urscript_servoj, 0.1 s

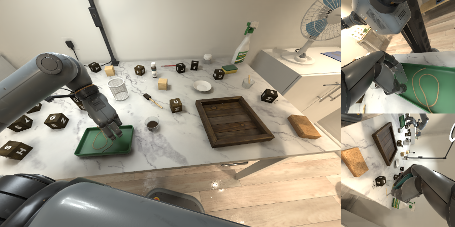R joints 67 94 -53 58 147 -85 -127, 590 -542 210, 72 9 -69, -13 99 -1, 2, tips 24 36 122, 25 62 126, 6 46 119, -14 43 56. L joints -17 79 34 137 132 -100 -71, 298 284 75, 0 1 -100, 48 88 1, 49, tips 17 -13 124, 27 -79 125, 6 -78 124, -13 -41 66. Torso joints 438. Base. Head 13 50. Camera 126 17 439, 63 14 -76, 22 -98 0
servoj([1.1733, 1.6488, -0.9202, 1.0043, 2.5617, -1.4796, -2.2172]) # right
rq_move(250) # right
set_thumb([0.024, 0.036, 0.122]) # right
set_index([0.025, 0.062, 0.126]) # right
set_middle([0.006, 0.046, 0.119]) # right
set_ring([-0.014, 0.043, 0.056]) # right
servoj([-0.2959, 1.3724, 0.5880, 2.3873, 2.3096, -1.7441, -1.2386]) # left
rq_move(125) # left
set_thumb([0.017, -0.013, 0.124]) # left
set_index([0.027, -0.079, 0.125]) # left
set_middle([0.006, -0.078, 0.124]) # left
set_ring([-0.013, -0.041, 0.066]) # left
set_torso([0.438])
set_base([0.000, 0.000, 0.0000])
set_head([0.2193, 0.8665])

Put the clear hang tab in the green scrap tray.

servoj([1.1719, 1.6501, -0.9208, 1.0064, 2.5627, -1.4783, -2.2178]) # right
rq_move(253) # right
set_thumb([0.022, 0.045, 0.120]) # right
set_index([0.023, 0.048, 0.121]) # right
set_middle([0.006, 0.050, 0.122]) # right
set_ring([-0.013, 0.043, 0.056]) # right
servoj([-0.3156, 1.3623, 0.5569, 2.3956, 2.2659, -1.7268, -1.2593]) # left
rq_move(130) # left
set_thumb([0.017, -0.015, 0.123]) # left
set_index([0.027, -0.078, 0.124]) # left
set_base([0.000, 0.000, -0.0002])
